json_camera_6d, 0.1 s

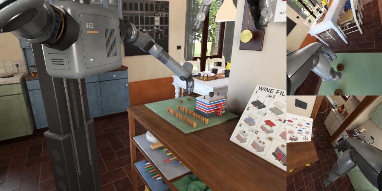R 171 -146 375, 3 95 30, 90 10 -42, 96, tips 17 -13 122, 29 106 123, 6 107 125, -18 107 121. L 365 -31 1432, 0 96 30, -41 27 -87, 46, tips 17 -15 124, 26 -78 125, 6 -78 125, -15 -79 121. Base. Camera 499, -3 -95 -30
{"right": {"position": [0.171, -0.146, 0.375], "rotation": [0.426, -0.284, 0.859, 0.904, 0.102, -0.415], "gripper": 0.096, "thumb": [0.017, -0.013, 0.122], "index": [0.029, 0.106, 0.123], "middle": [0.006, 0.107, 0.125], "ring": [-0.018, 0.107, 0.121]}, "left": {"position": [0.365, -0.031, 1.432], "rotation": [0.913, 0.125, -0.389, -0.409, 0.268, -0.872], "gripper": 0.046, "thumb": [0.017, -0.015, 0.124], "index": [0.026, -0.078, 0.125], "middle": [0.006, -0.078, 0.125], "ring": [-0.015, -0.079, 0.121]}, "base": [0.000, 0.000, 0.000]}

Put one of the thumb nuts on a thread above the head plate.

{"right": {"position": [0.171, -0.146, 0.375], "rotation": [0.426, -0.283, 0.859, 0.904, 0.102, -0.415], "gripper": 0.096, "thumb": [0.017, -0.013, 0.122], "index": [0.029, 0.106, 0.124], "middle": [0.006, 0.107, 0.125], "ring": [-0.018, 0.107, 0.121]}, "left": {"position": [0.363, -0.016, 1.455], "rotation": [0.923, 0.094, -0.373, -0.384, 0.290, -0.877], "gripper": 0.047, "thumb": [0.017, -0.015, 0.124], "index": [0.026, -0.079, 0.125], "middle": [0.006, -0.078, 0.125], "ring": [-0.015, -0.079, 0.121]}, "base": [0.000, 0.000, 0.000]}
